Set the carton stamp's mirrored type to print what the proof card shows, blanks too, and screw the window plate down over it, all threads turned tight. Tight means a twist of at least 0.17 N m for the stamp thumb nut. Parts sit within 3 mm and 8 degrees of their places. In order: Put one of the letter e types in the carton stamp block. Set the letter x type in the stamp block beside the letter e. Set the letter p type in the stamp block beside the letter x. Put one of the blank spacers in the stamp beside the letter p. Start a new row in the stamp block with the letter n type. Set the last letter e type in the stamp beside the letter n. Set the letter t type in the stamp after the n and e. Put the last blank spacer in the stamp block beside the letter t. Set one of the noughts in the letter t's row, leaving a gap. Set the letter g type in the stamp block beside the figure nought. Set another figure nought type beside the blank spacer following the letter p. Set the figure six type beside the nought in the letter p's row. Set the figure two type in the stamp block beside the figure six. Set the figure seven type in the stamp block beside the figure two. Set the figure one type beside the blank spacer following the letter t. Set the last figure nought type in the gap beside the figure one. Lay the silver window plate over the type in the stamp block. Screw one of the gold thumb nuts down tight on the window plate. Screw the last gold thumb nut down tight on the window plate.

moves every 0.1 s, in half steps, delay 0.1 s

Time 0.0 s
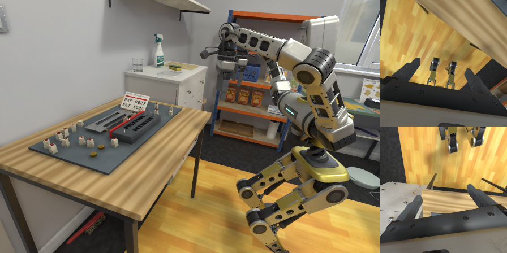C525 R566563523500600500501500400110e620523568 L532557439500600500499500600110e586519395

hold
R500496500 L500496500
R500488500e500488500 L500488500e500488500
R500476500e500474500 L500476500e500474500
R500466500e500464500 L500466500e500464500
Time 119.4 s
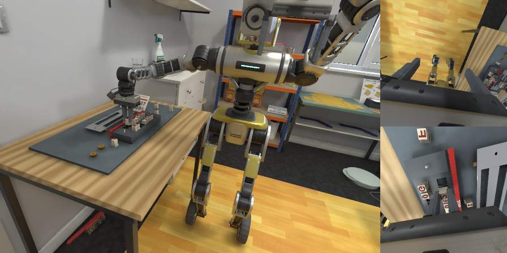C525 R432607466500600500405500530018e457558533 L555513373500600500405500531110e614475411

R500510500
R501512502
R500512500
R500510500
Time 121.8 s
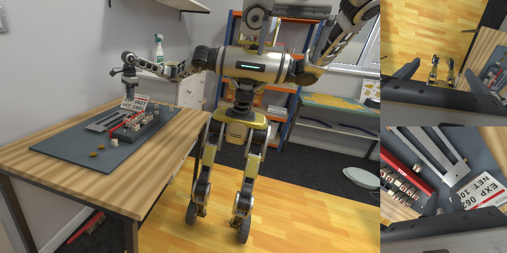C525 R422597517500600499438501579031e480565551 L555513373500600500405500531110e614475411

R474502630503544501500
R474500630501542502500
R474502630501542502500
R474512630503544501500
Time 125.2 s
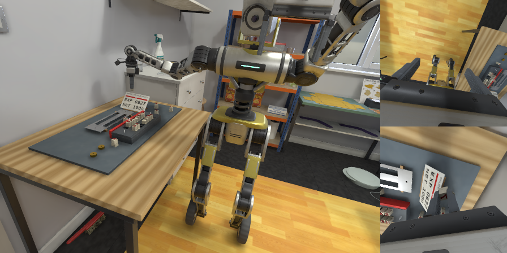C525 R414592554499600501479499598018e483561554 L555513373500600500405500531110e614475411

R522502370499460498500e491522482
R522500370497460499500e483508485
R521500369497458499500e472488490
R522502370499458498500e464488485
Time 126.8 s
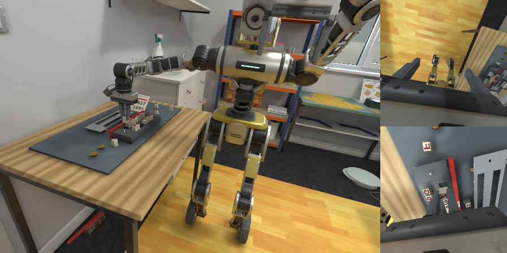C525 R431602461500600501405500531018e452552529 L555513373500600500405500531110e614475411

hold
R500504500
R500508500
R499510498
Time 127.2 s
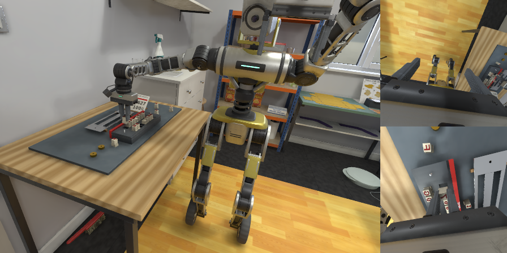C525 R431603461500600500405500531018e452553529 L555513373500600500405500531110e614475411

R499512498
R499510498
R500510500
R500512500
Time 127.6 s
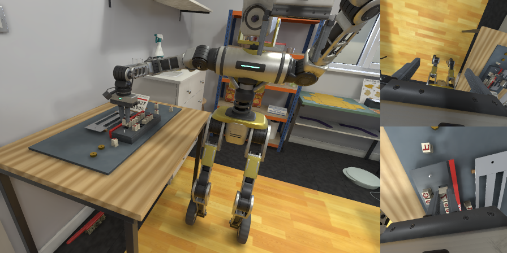C525 R431605460500600500405500531018e452552529 L555513373500600500405500531110e614475411

R500512500
R500510500
R500510500
R500512500
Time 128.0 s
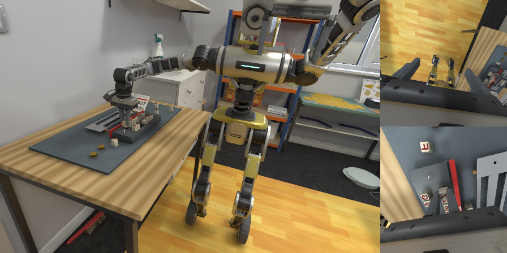C525 R431608460500600500405500531018e452553529 L555513373500600500405500531110e614475411

R500512500
R500510500
R500510500
R500512500
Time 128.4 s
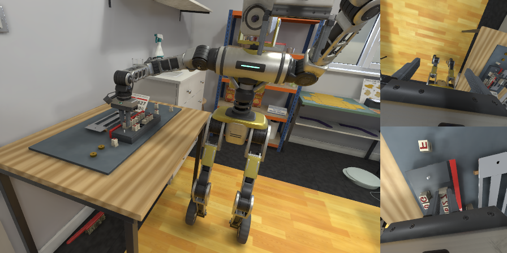C525 R431610460500600500405500531018e452553529 L555513373500600500405500531110e614475411

R500510500e497492499
hold
hold
R500502500500500500510
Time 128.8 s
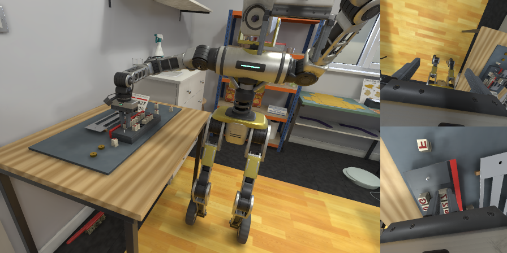C525 R431612460500600500405500531018e452552529 L555513373500600500405500531110e614475411

R500502500500500500509
hold
R500486500
R500470500
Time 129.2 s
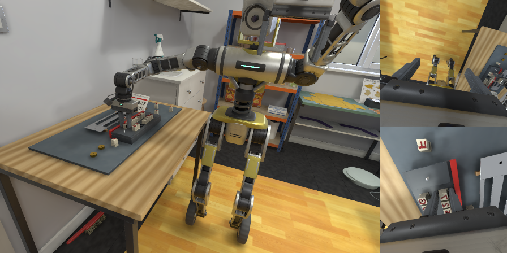C525 R431612460500600500405500531027e452552529 L555513373500600500405500531110e614475411

R499466503500510500500
R497472507500524500504
R496482515500544500500
R493494522500564500500
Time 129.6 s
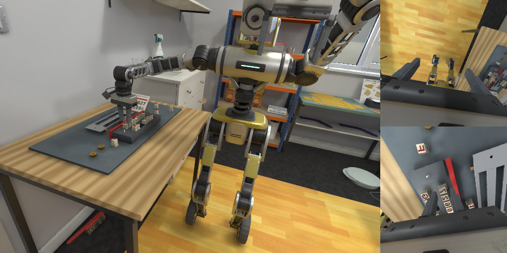C525 R430605461500600500410500543031e452553530 L555513373500600500405500531110e614475411

R492500524500578500500
R492500527500584500500
R490500528500586500500
R491500530500586500500
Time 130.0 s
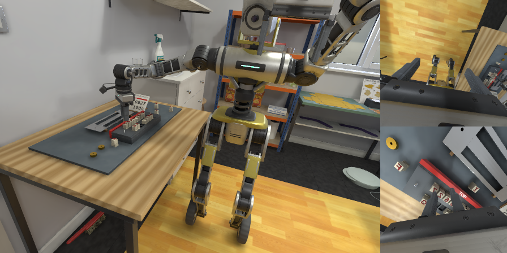C525 R429605466500600500443500582031e456558533 L555513373500600500405500531110e614475411

R491500530502586499500
R492500527502588499500e516516509
R492502527500588500500e511498517
R491500530501586502500e514500517
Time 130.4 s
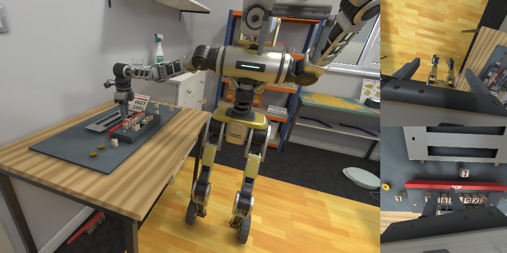C525 R427605473500600500514500599031e461563535 L555513373500600500405500531110e614475411

R491500530501586502500e516512509
R492500527500588500500e513504513
R492500527500588500500e512500514
R491500530500586500500e514508507
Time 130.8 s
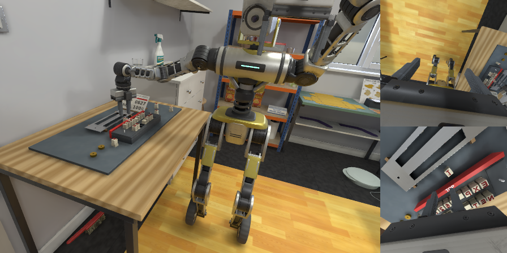C525 R425605479500600500566500575031e464564538 L555513373500600500405500531110e614475411

R491500530500586500500e514506510
R490500528500586500500e511498512
R493508526502580499500e513506508
R493518522500570500500e514516503
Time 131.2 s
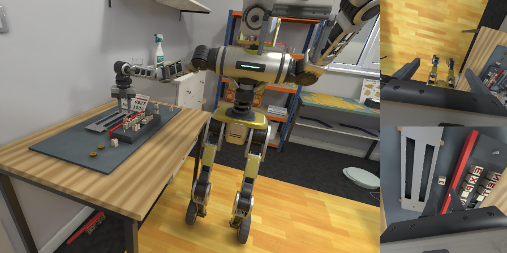C525 R423605486500600500599500511031e467564541 L555513373500600500405500531110e614475411

R496526515500552500500
R498530511500532500500
R499520506500516500500
R498508501
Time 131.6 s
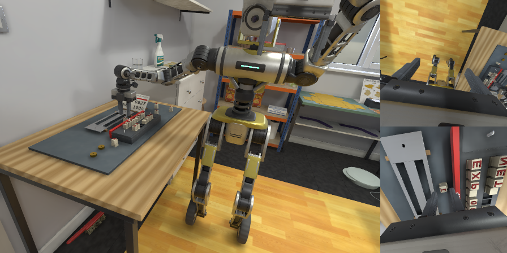C525 R422610489500600500597500477031e470568542 L555513373500600500405500531110e614475411

hold
hold
R500518500
R500536500
